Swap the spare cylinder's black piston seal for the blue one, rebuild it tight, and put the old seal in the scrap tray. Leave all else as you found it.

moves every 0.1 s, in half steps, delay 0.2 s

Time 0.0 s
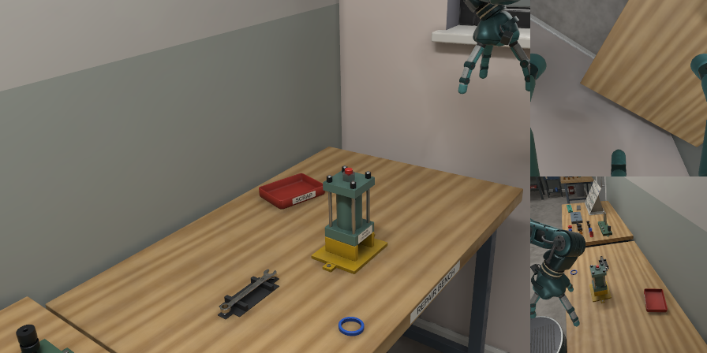C525 R629600574500600500420500560148t500416653i573542653m427542653e620534519

hold
Rt500506500i495497500m505497500
R499500498t500512500i490494500m510494500
Rt500511500i490494500m510494500
Rt500509500i491495500m509495500
Rt500506500i491495500m509495500
Rt500505500i491495500m509495500
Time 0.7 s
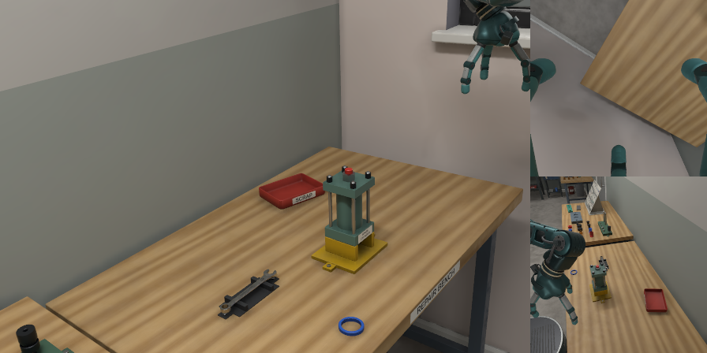C525 R629601573500600500420500560128t500427653i562536653m438536653e620535519

Rt500505500i491495500m509495500
Rt500507500i491495500m509495500
Rt500508500i491495500m509495500
Rt500508500i490494500m510494500
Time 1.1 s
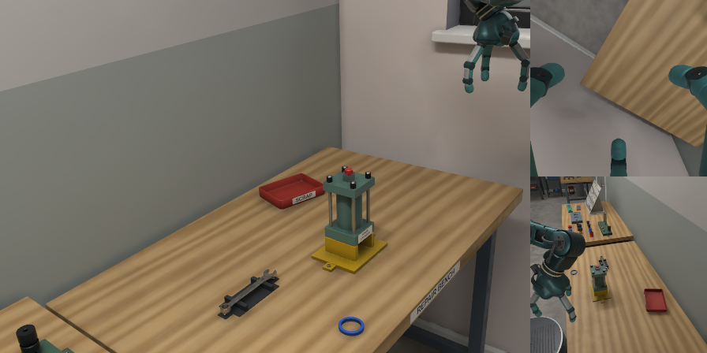C525 R629601573500600500420500560110t500434653i553531653m447531653e620535519

R496500500t500508500i490494500m510494500
R485502500500494500500t500508500i490494500m510494500
R463506499501488502500t500508500i490494500m510494500
R440508500501482502500t500508500i489494500m511494500
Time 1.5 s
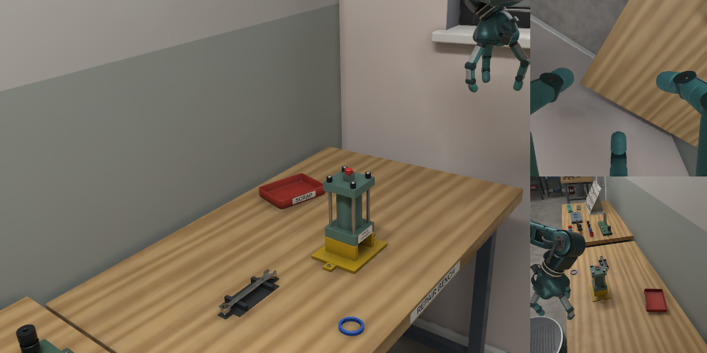C525 R628601573500600500420500560083t500445653i541524653m459524653e619535519

R415510497501474502500t500511500i489494500m511494500
R396514492501466504500t500512500i489493500m511493500
R377518482500460504500t500513500i489493500m511493500
R360518471500454504500t500513499i489494499m511494499
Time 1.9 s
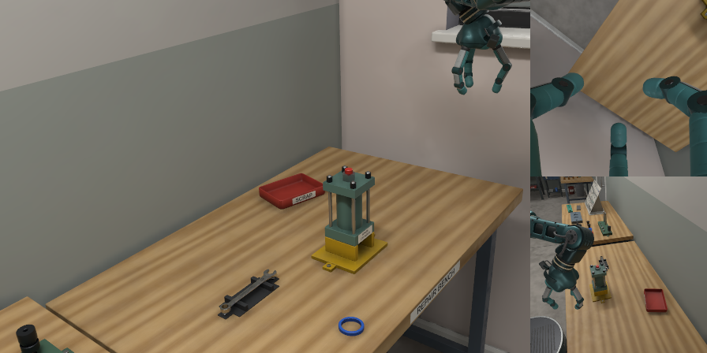C525 R613603573498600500411499545056t500456653i528516653m471516653e609539516

R346518459501448504500t500513499i494497499m506497499
R336520444502442506500t500513500i495497500m505497500
R331520425500438506500t500511500
R330520406500436504500t500506497i488493495m512493495
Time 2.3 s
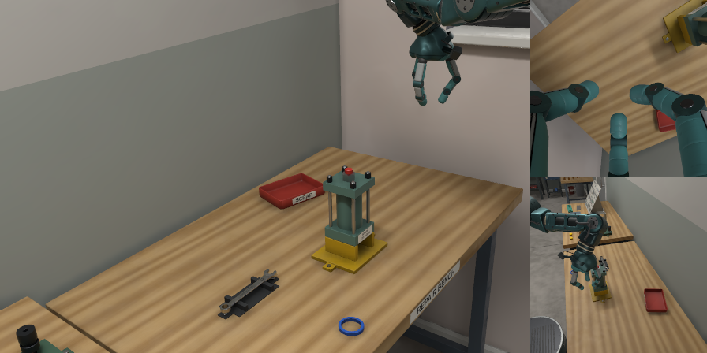C525 R582607567496600499401496510029t500473652i518510652m482510652e591546507

R335520387501432502500t500499500i499500500m501500500
R344520370501430502500t500501500
R357518356501432504500t500502502i505503502m495503502
R373516346501432502500
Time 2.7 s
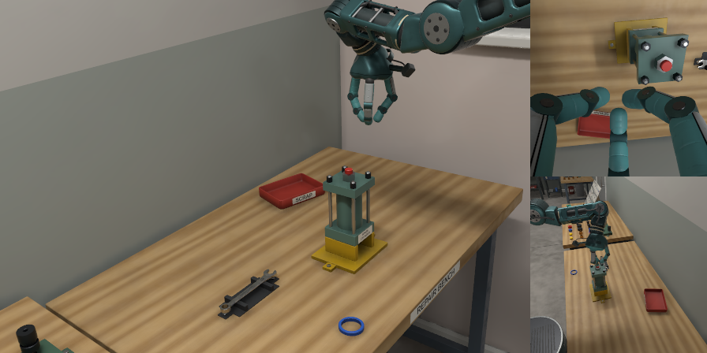C525 R544611545495600497408494461015t500479651i512507651m488507651e574555489

R392516340501432502500
R409514340501434502500
R428512339502436499500
R444510346504440499500
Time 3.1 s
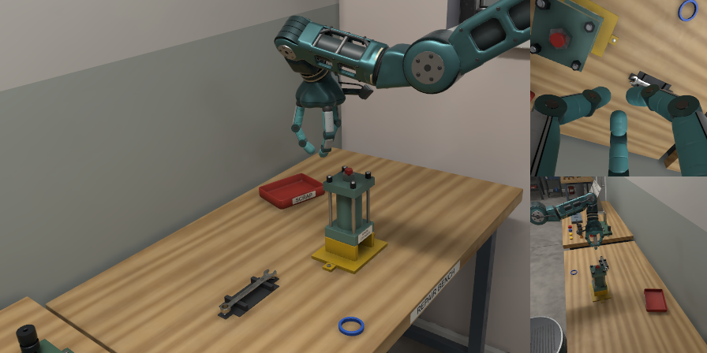C525 R517615512496600495440494420019t500482653i516509652m484509652e566565466

R461508356503446501500
R473506367503450501500
R484506384502456499500
R493504400502462499500
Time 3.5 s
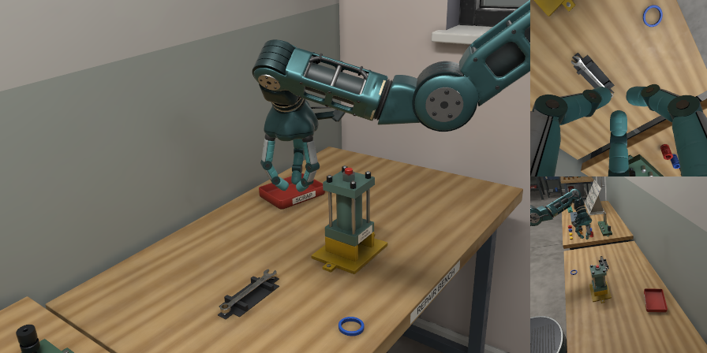C525 R506617483499600497475497403019t500482653i516509652m484509652e565571452

R498502419502468499500
R499502438502476499500
R500502457502482499500
R501500476500490500500
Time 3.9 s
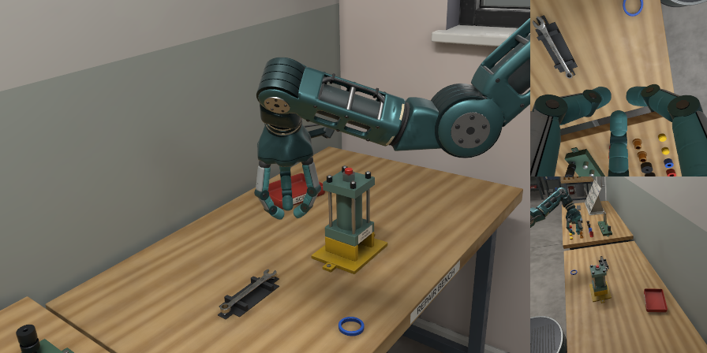C525 R503617459500600500507500400019t500482653i516509652m484509652e569576438

R501500491
hold
R501500502500500500500
hold
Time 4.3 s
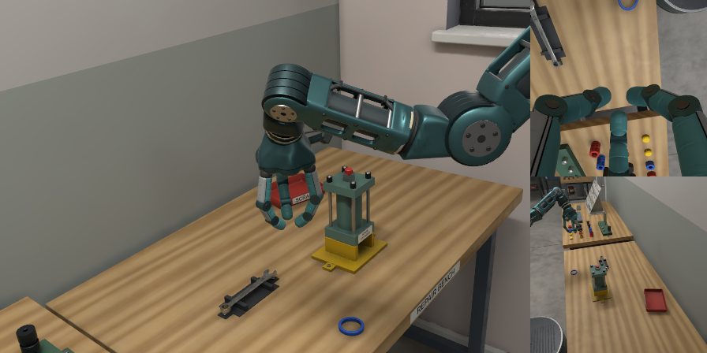C525 R503618454500600500514500401019t500482653i516509652m484509652e569577436

hold
B501500494
B504500482
B508500467
R498502505 B511500455
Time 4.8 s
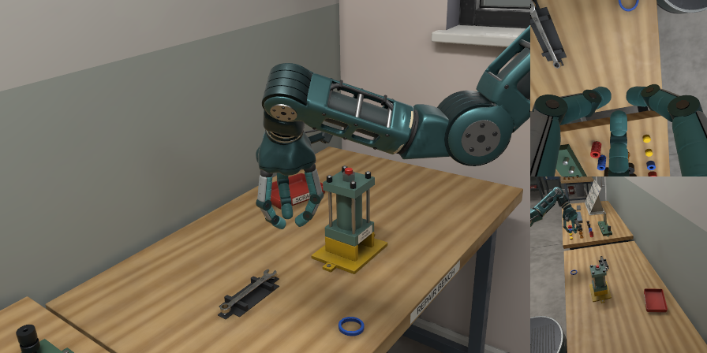C525 R504617457500600500512500401019t500482653i516509652m484509652e569577438

R498502507 B513499444
B515499435
R501500504 B517499430
B518499427
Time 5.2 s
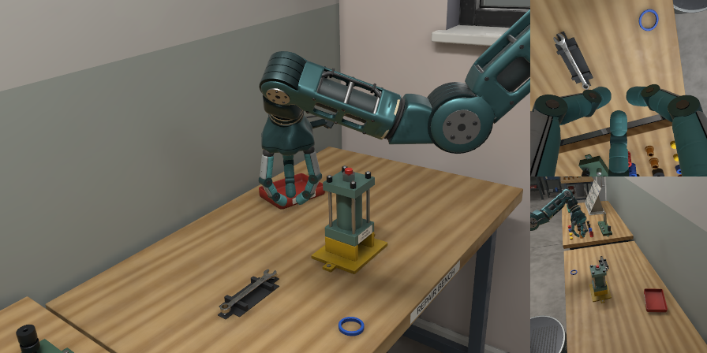C525 R506618479500600500498500400019t500482653i516509652m484509652e568577449

B518499426
B517499428
B516499433
B514499439
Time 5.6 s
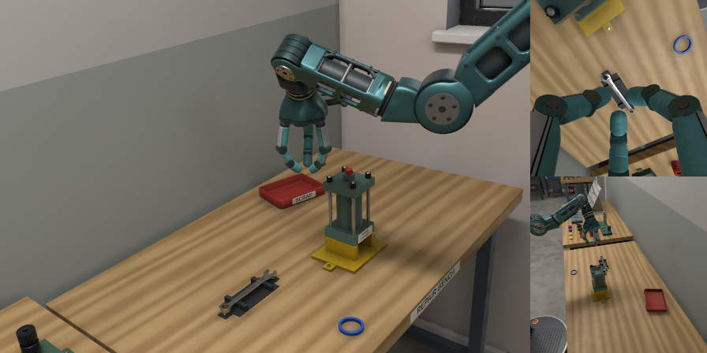C525 R517618517500600500473500404019t500482653i516509652m484509652e571577475

B512499450
B509499461
R500498496 B506500474
B503500488
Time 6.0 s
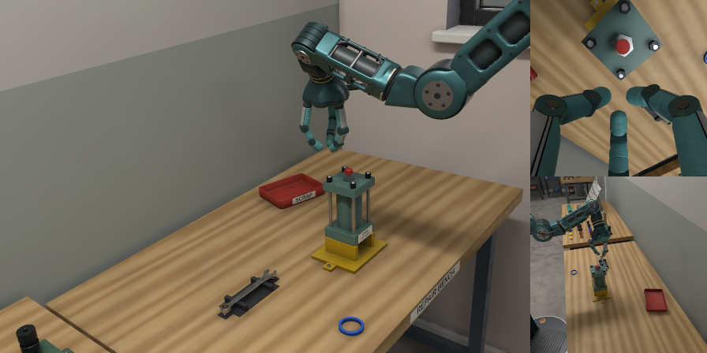C525 R530618540500600500458500409019t500482653i516509652m484509652e576577489

R498500494
hold
hold
hold
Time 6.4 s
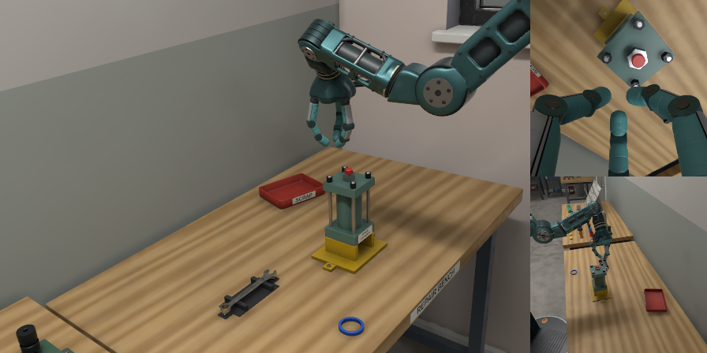C525 R532618542500600500456500410019t500482653i516509652m484509652e577577491

hold
R496518489
R488536475
R485552467
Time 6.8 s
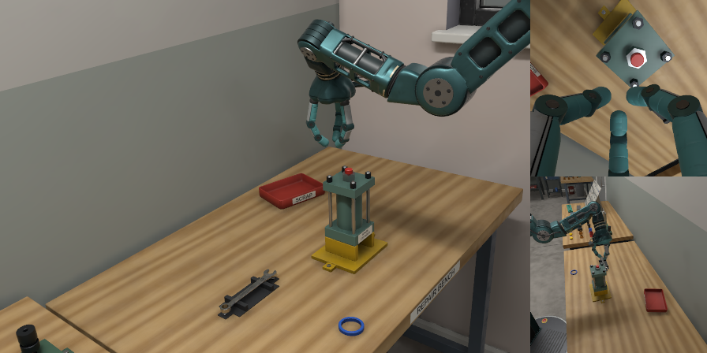C525 R531618542500600500456500410019t500482653i516509652m484509652e577577491

R484558470500498500500
R491554482
R498542494
R501532502
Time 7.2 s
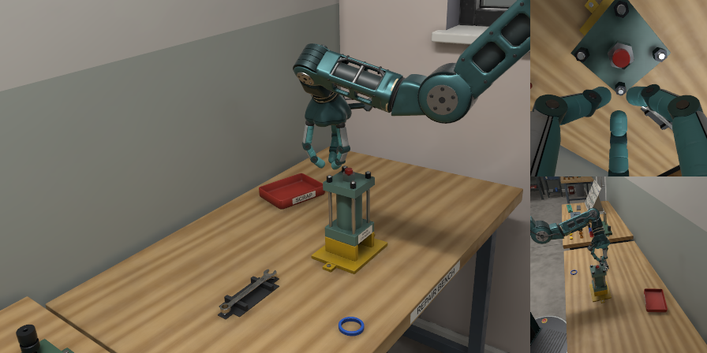C525 R528629536501600500457500410019t500482653i516509652m484509652e577579487

R502526499
R512514487
R516504474
R498498484
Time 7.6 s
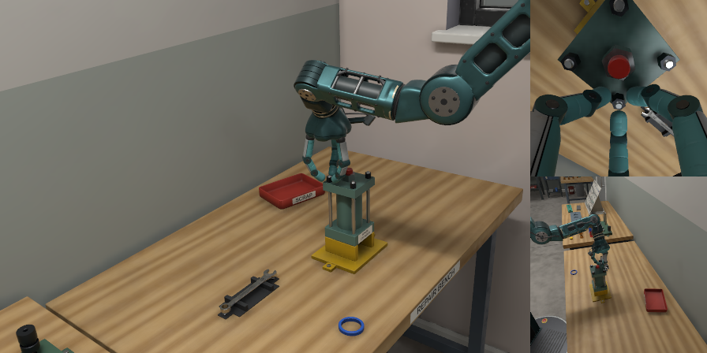C525 R529636535501600500457500410019t500482653i516509652m484509652e577580486

R477498501
R467500515
R465500520501500502500
R485500523t500504498
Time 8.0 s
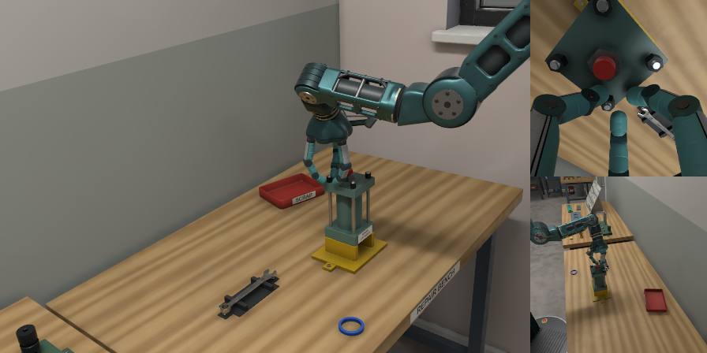C525 R527636534501600500457500410022t500479654i516509652m484509653e576579486

R511498523
R530498522
R540500521t500499500
R529500503i495497498
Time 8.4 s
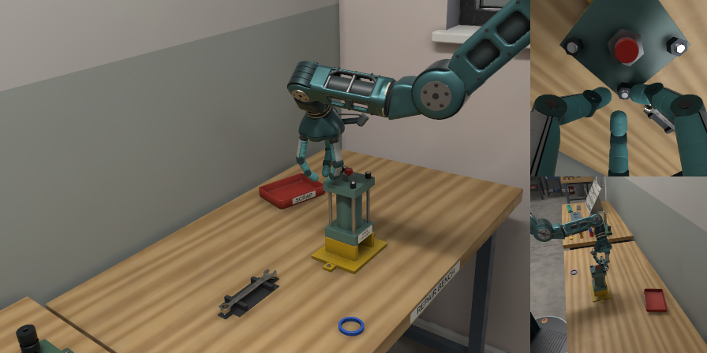C525 R527636537500600500457500410023t500483652i520511654m484509653e576578488

R515502479
R503502464i499499500
R498502458
R487500473m505497498
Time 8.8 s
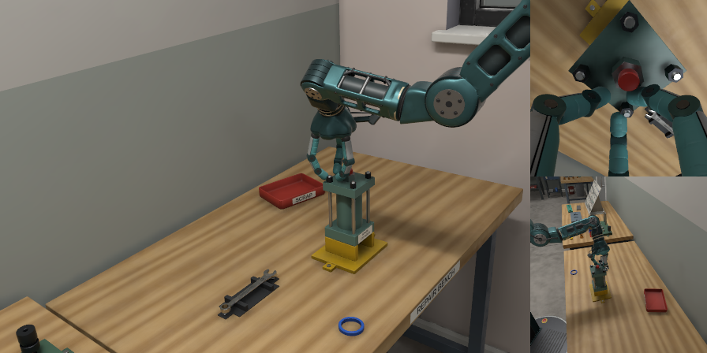C525 R531636537499600501457500410022t500482652i515509652m481511654e579581486

R475500497
R469498514
R466498522t500503499
R484502526
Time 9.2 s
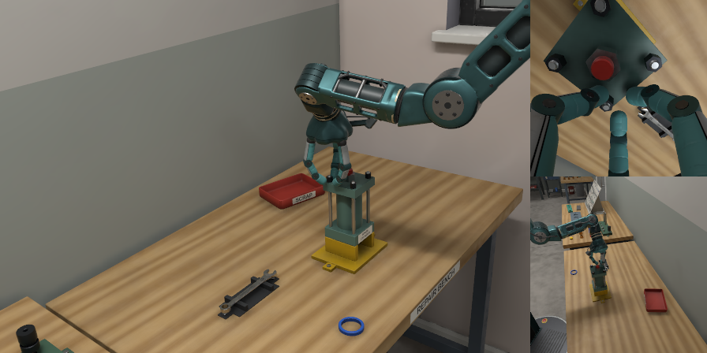C525 R527636533500600500457500410021t500478653i515509653m485509652e576579486

R510502524m500500501
R530498521
R540500519
R529500503i495497498
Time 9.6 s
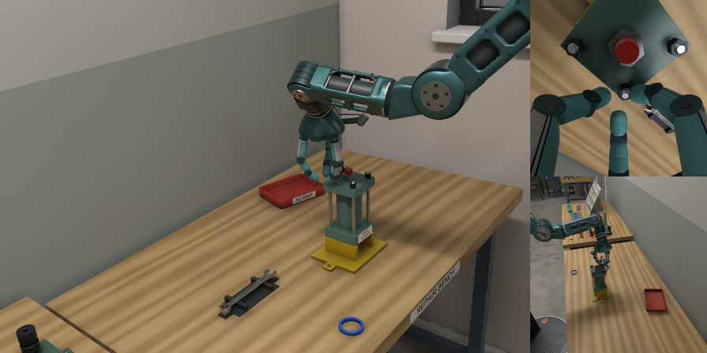C525 R527636537500600500457500410022t500482652i519511654m484509653e576578488

R517502483m500500499
R504502466i500500499
R498504456i501500500
R486502471
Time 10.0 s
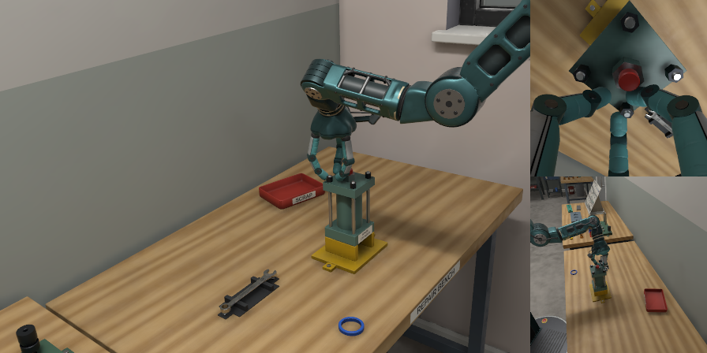C525 R531636537499600501456500410022t500482652i515509652m481511654e579581486

R477498496m504498498
R469498514m501499500
R465498525
R482500524
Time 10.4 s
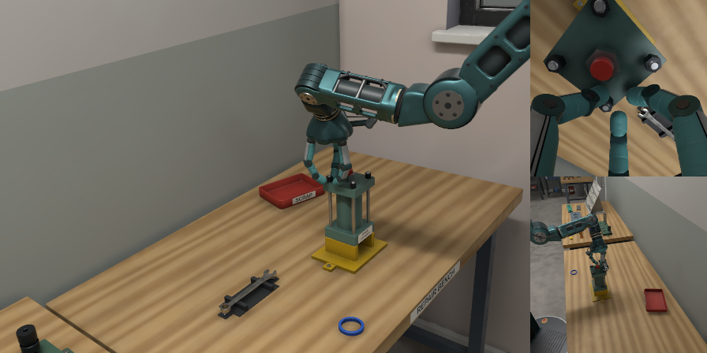C525 R528636533500600500457501410021t500479653i516509652m485509652e576579485

R509500522
R528500521
R538500520i496498499
R531500503i495497498
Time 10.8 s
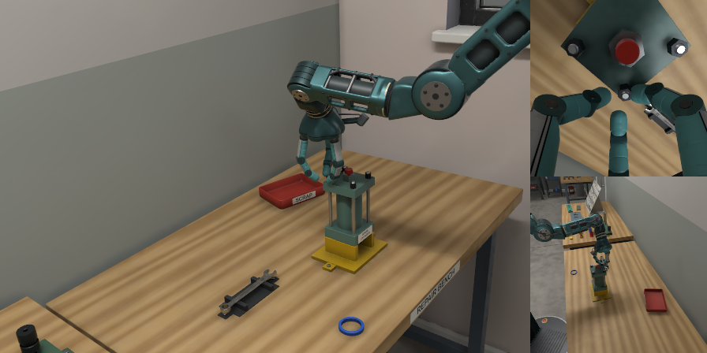C525 R527636537500600500457500410022t500482652i520511654m485509652e576578488

R516502481
R504502466t500500501
R498504458i500500501
R486500471m505497498
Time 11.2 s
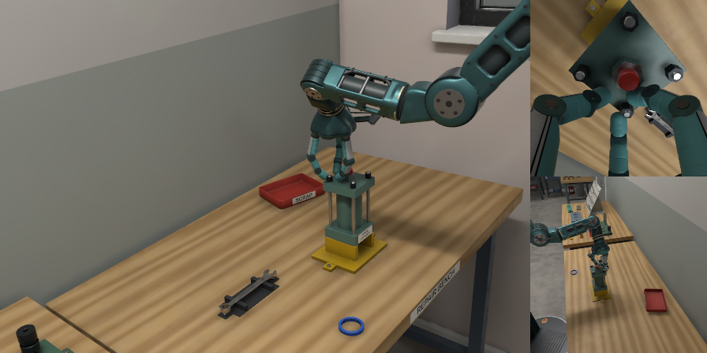C525 R531636537499600501457500410022t500482652i515509652m481511654e579581486

R476498494
R469498514t500500499
R465500525i500500499m499500500
R482502526t500504497
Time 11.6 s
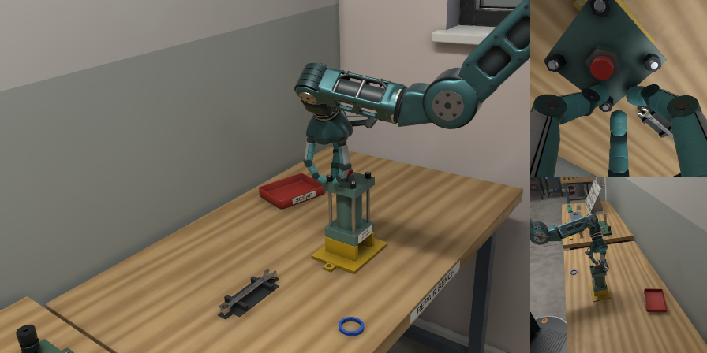C525 R528636533501600500456501410021t500479654i516509653m485509652e578581485

R509500522t500502499
R530498521
R540500519t500500501i496498499
R529500503i495497498
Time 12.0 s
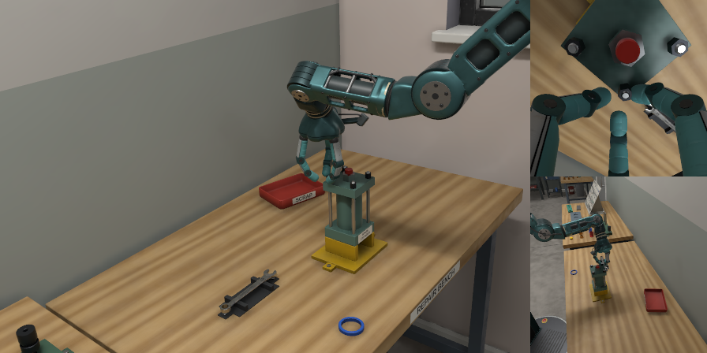C525 R526636537500600500457500410023t500482652i520511653m484509652e575577488

R516502481i497498499
R504502466i499500500
R496502458m503498499
R486500471m506497498
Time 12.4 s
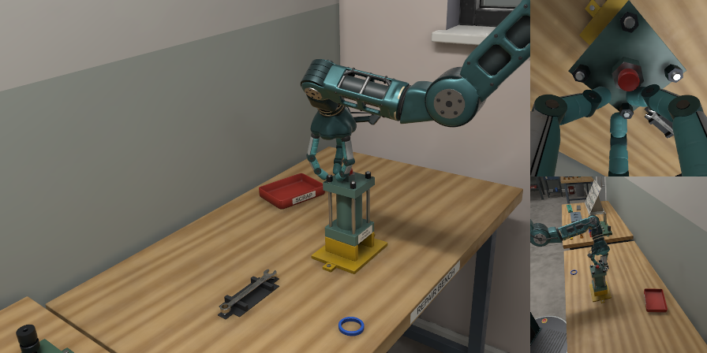C525 R531636536499600500457500410023t500482653i515509652m480512654e580582485

R476498494
R469498514m501499500
R465500525
R482502526t500504498
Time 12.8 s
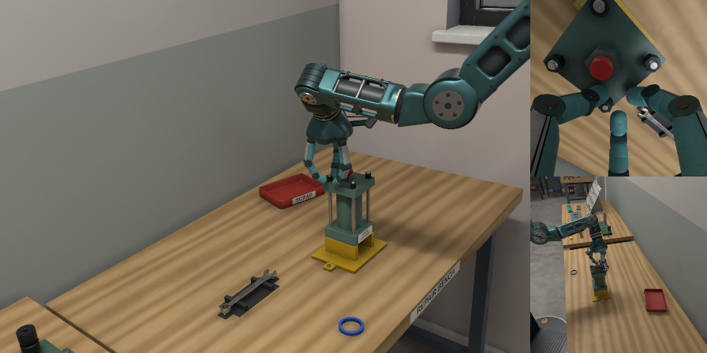C525 R527636533500600500457501410021t500478654i516509652m485509652e576579485

R508500525
R528498521
R540500519
R531500503i494497498
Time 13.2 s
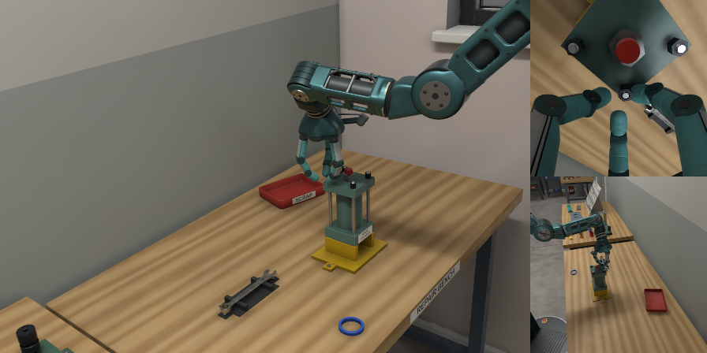C525 R527636537500600500457500410022t500482652i520512654m485509652e576578488

R517502483
R504502466i499500500
R496504458
R493502481m505497498
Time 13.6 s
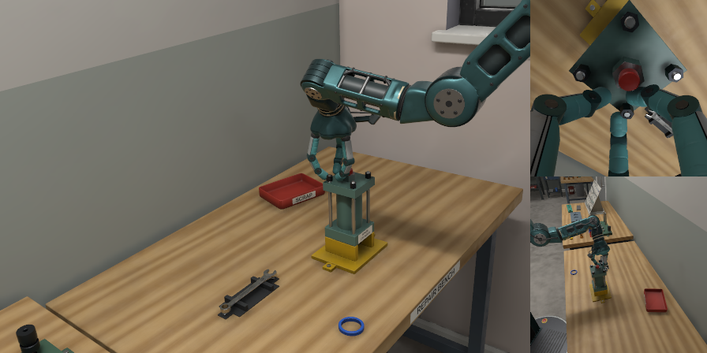C525 R531636537499600501456500410021t500482652i515509652m481511654e579581486

R487498511
R489498521
Rt500500501m499500500
hold
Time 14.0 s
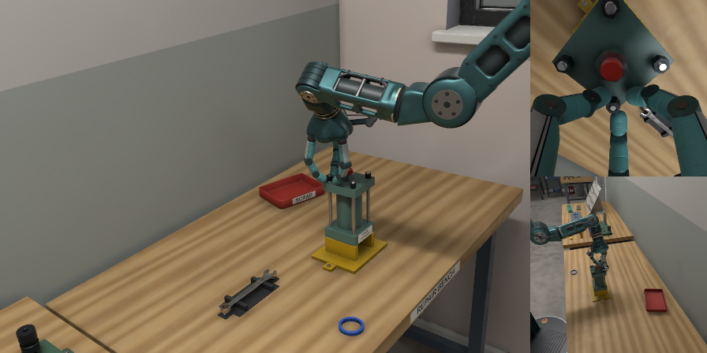C525 R529636535500600501457500410019t500482652i515509653m485509652e578581485

hold
hold
hold
R502498499
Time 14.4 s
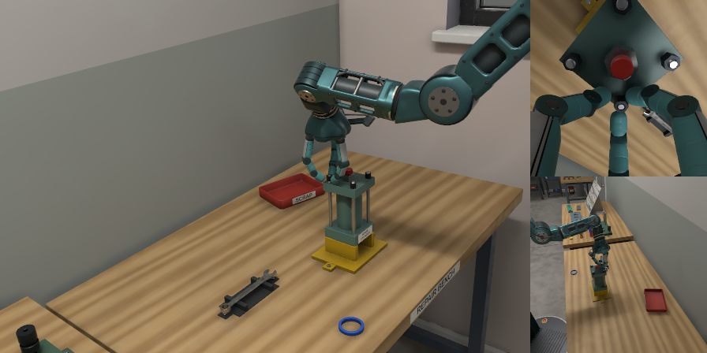C525 R528636536500600500457500410019t500482653i515509653m484509652e577580486

hold
R500500500
hold
hold
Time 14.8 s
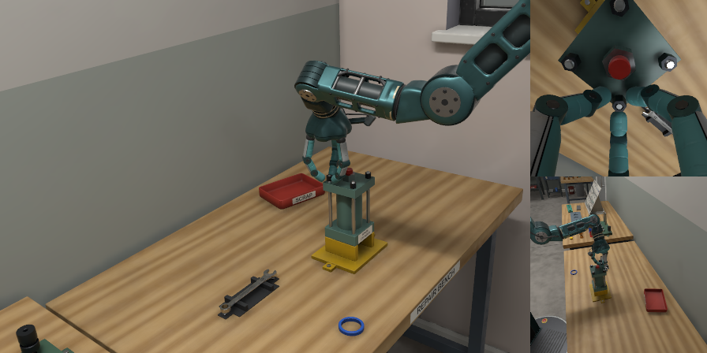C525 R528636536500600500457500410019t500482653i515509653m484509652e578580486

R511500485
R518498474
R500498483
R477500501
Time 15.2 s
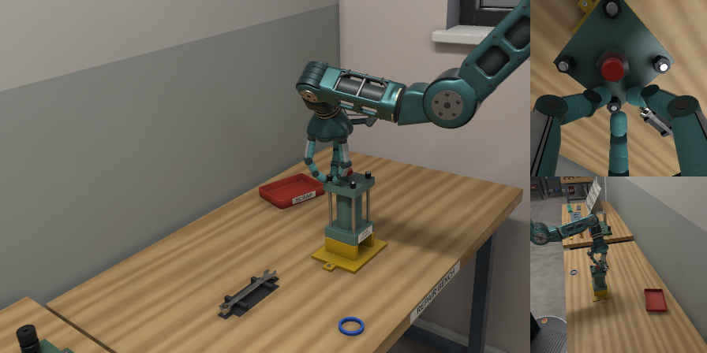C525 R530636533500600500457500410019t500482653i515509653m484509652e579581485

R467500513
R465500520t500501499
R485500523t500504498
R510500524t500503498
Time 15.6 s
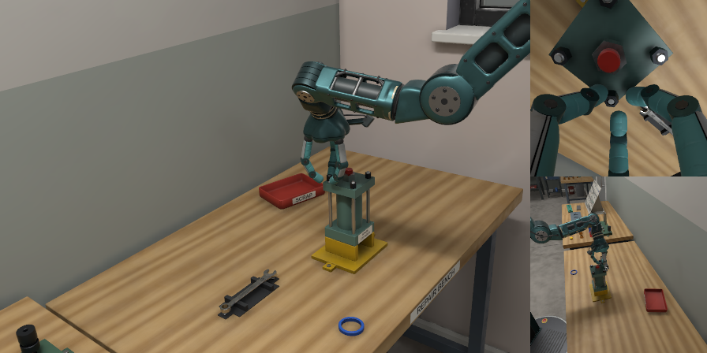C525 R526636534500600500457500410022t500479654i515509653m484509652e576579485

R528500521t500501500
R538500520
R530498501t500499500i495497498
R517500478
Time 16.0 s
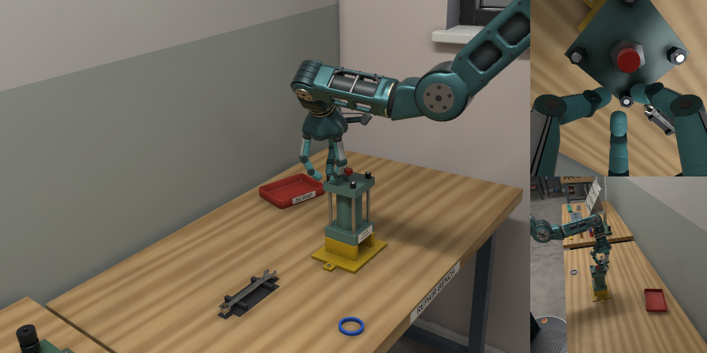C525 R529636538500600500457500410021t500482653i518510654m484509652e577579488

R504502466i499500500
R496504458m504498499
R487500473m506497498
R475498497
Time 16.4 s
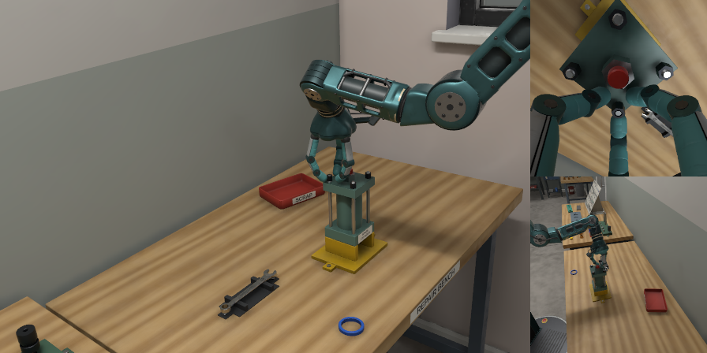C525 R530636533500600500457500410022t500482652i515509653m482511653e580582484

R470500516m501499499
R465500525
R482500524t500505499
R507500523m499500501
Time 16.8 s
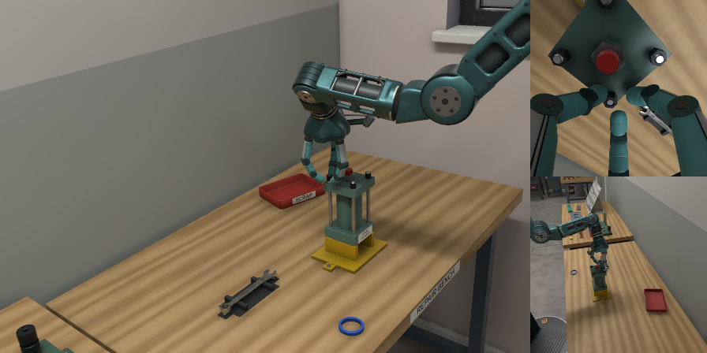C525 R527636534500600500457500410021t500479653i516509653m485509652e576579485

R529500519t500501500
R540500519i497498498
R532500505t500499500
R516500481
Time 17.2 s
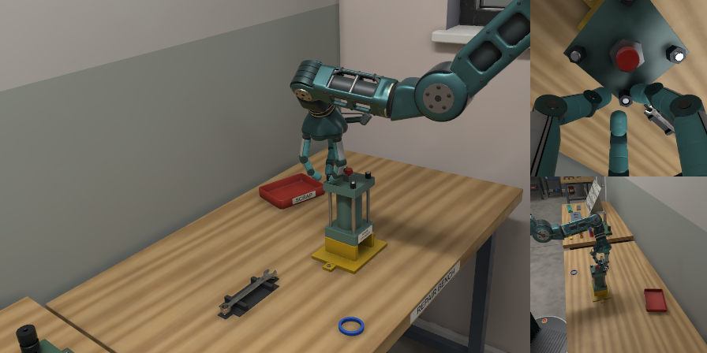C525 R529636538500600500457500410021t500482652i517510653m484509653e578579488

R505502464
R498504458m504498498
R487500473m506497497
R475498497
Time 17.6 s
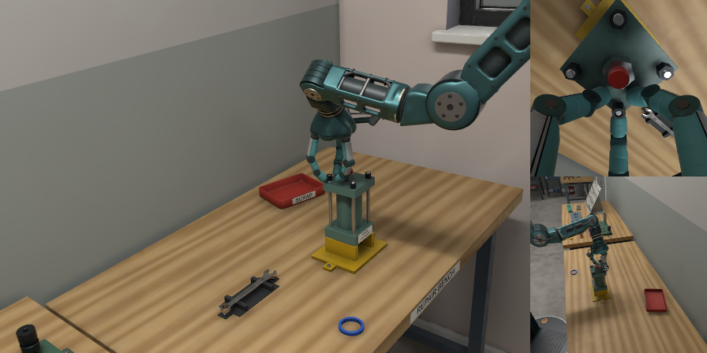C525 R530636533500600500457500410021t500482652i515509652m482510654e580583484

R469498514m501500500
R465500525
R482502524t500505499
R507500523t500503499
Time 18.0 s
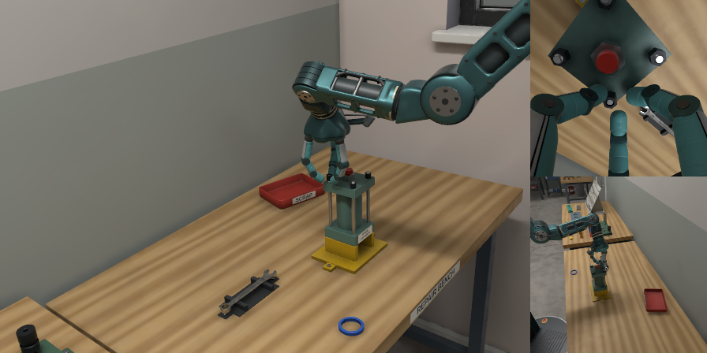C525 R526636535500600500457500410021t500480653i515509652m485509652e575578486

R527498519t500501500i499500500
R540500519
R534500504t500499500i495497499
R519502482i497498499
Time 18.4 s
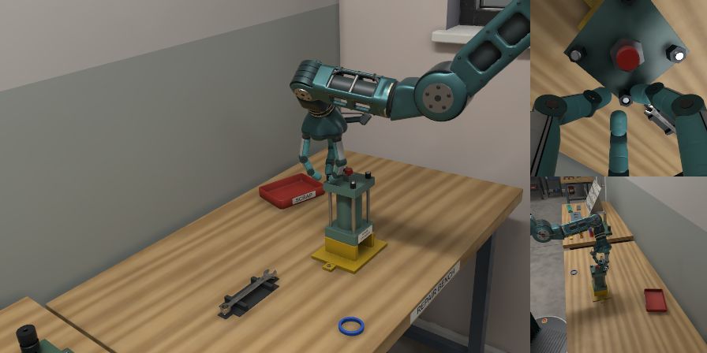C525 R529636538500600500457500410021t500482652i518510653m485509652e577579488

R503502464i499500500
R496504457
R486500471m506497498
R475498497
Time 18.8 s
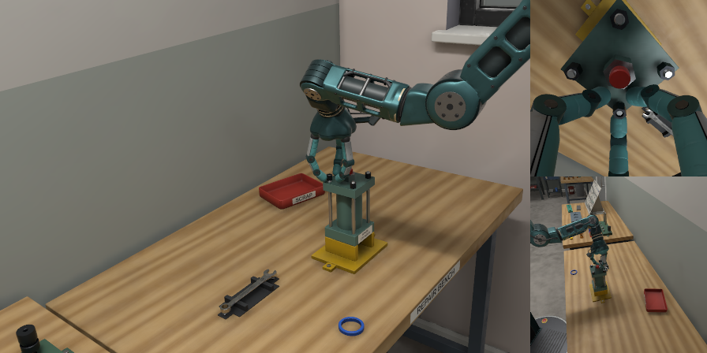C525 R530636533500600500457500410021t500482652i515509652m482510653e580582484

R469498514t500501500m501500500
R465498525
R482502526t500505498
R509502522
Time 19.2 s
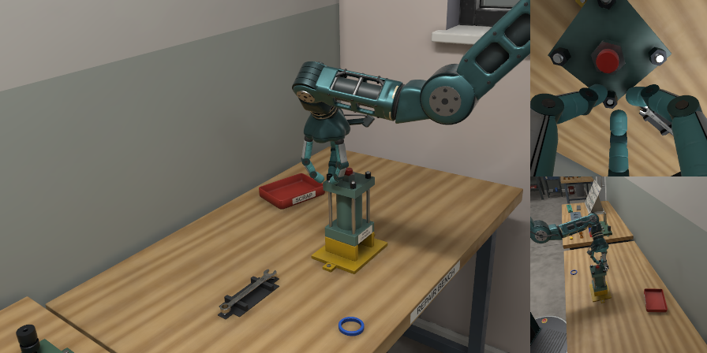C525 R526636535500600500457500410020t500480653i515509652m485509653e575578486

R529498519t500501500
R540498519
R531500503i495497498
R518502480t500499500i498499499
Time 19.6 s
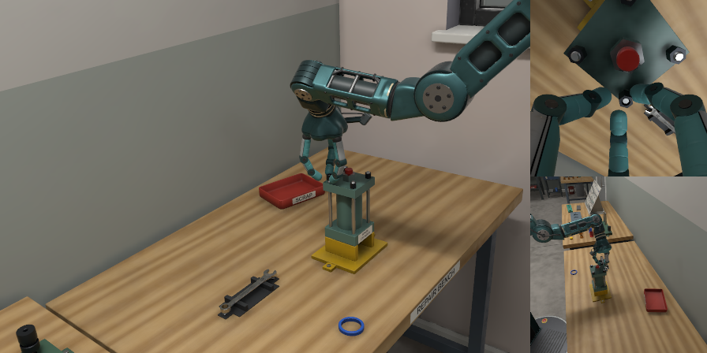C525 R528636538500600500457500410021t500482652i519511654m485509653e576578488

R504502466
R496504458m503498498
R485500474m505497497
R475498497
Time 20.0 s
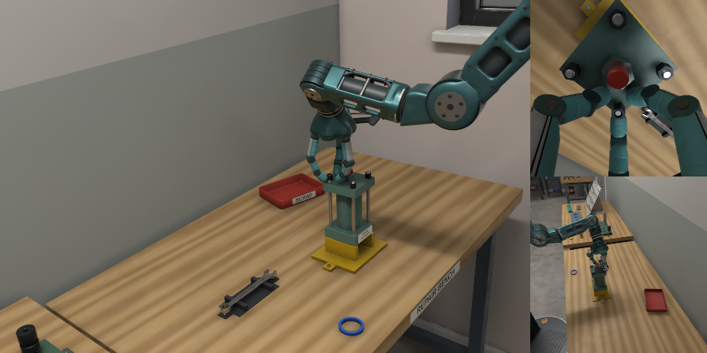C525 R531636534500600500457500410022t500482652i515509652m481511654e580582485

R470498516t500501500m501500500
R466500524
R486502525t500505498
R508500520t500502499
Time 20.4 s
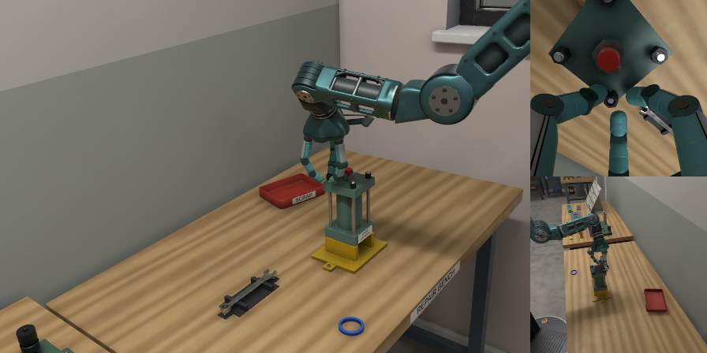C525 R525636535500600500457500410020t500480653i515509652m484509652e575578486

R520496503
R525494492t500499500
R517496495i497498499
R506500500
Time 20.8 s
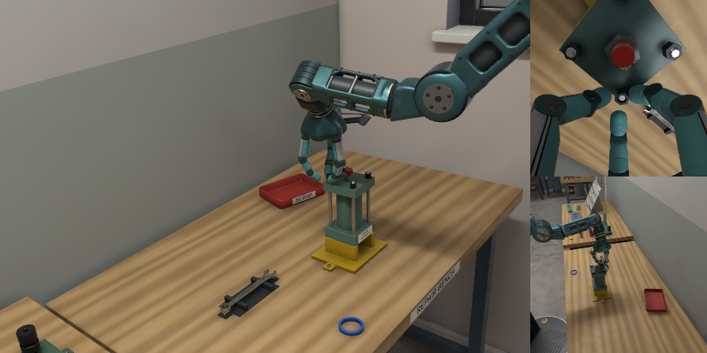C525 R527635535500600500457500410020t500482652i516510653m484509652e577579486

Ri499500500
hold
Ri501500500
hold
